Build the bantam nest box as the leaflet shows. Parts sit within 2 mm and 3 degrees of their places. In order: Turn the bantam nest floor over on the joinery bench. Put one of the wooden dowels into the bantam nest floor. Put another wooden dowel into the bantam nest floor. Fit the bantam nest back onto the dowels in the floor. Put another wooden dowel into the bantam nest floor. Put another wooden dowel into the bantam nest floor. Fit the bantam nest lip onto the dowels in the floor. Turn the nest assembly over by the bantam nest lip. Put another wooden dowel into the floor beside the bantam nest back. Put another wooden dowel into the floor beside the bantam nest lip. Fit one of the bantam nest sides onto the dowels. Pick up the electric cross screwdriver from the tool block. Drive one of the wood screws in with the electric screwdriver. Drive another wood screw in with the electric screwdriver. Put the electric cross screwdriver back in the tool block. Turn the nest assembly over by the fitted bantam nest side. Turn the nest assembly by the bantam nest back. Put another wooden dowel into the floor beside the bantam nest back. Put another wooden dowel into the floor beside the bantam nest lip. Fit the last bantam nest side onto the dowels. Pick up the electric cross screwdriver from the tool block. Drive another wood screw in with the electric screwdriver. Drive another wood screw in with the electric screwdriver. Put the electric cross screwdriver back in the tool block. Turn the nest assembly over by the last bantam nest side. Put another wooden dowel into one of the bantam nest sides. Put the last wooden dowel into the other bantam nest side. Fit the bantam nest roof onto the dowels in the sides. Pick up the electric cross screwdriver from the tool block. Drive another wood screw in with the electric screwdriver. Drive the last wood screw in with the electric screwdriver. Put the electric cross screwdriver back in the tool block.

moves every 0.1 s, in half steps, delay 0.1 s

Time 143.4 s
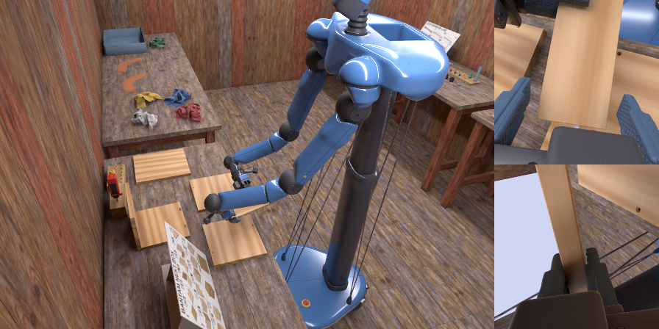C536 R514790571547542423478591536022e555726627 L491790556531574559548542423094e548718522

L495490494
L490474481
L485464471
L485462469
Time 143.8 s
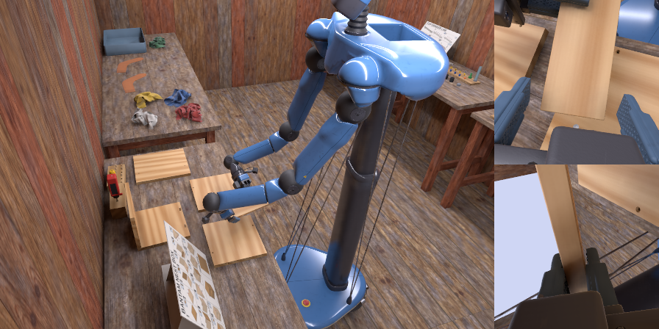C536 R514790571547542423478591536022e555726627 L489785552531574559548542423094e548718521

L490472477
L495488490
hold
hold
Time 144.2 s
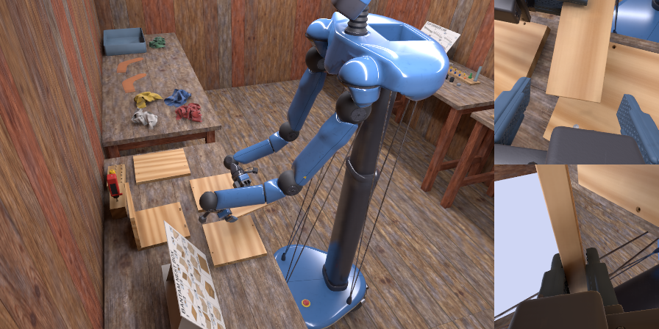C536 R514790571547542423478591536022e555726627 L488782549531574559548542423094e547717520

hold
R488508505507490511500 L504498502496480496460
R477516512514480523500 L506496501491460493460
R473516515517476529500 L508498501491452491460
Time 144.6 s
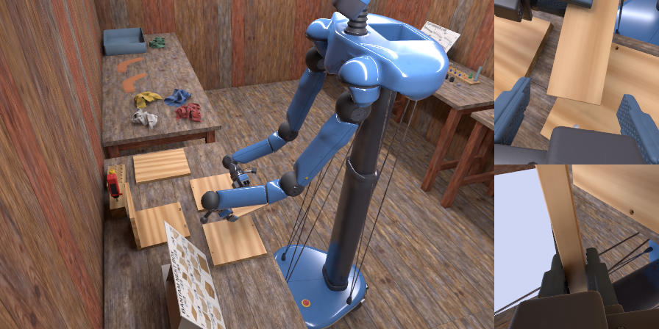C536 R511792572549550429468586539022e553725626 L488781549524576561560538430091e552720520

R473518515517474529500 L506500501491450491460
R471518515517472529500 L508502503491448491460
R469516515515472529500 L509502505491446491460
R469512515515472529500 L509500505493444491460
